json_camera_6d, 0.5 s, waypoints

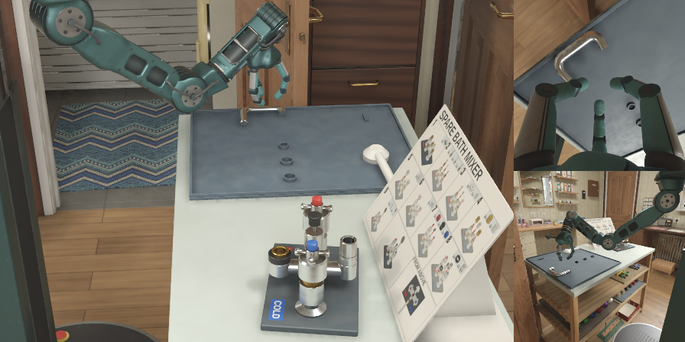R 24 -193 2135, 12 83 55, 52 42 -74, 39, tips 0 -28 152, 24 14 152, -24 14 152. Base. Camera 956, -1 -88 -48
{"arm": {"position": [0.024, -0.193, 2.135], "rotation": [0.845, -0.379, 0.377, 0.519, 0.419, -0.745], "gripper": 0.039, "thumb": [0.000, -0.028, 0.152], "index": [0.024, 0.014, 0.152], "middle": [-0.024, 0.014, 0.152]}, "base": [0.000, 0.000, 0.000]}

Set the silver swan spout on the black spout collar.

{"arm": {"position": [-0.001, -0.215, 2.218], "rotation": [0.518, -0.520, 0.679, 0.854, 0.264, -0.449], "gripper": 0.039, "thumb": [0.000, -0.027, 0.152], "index": [0.024, 0.014, 0.152], "middle": [-0.024, 0.014, 0.152]}, "base": [0.000, 0.000, 0.000]}
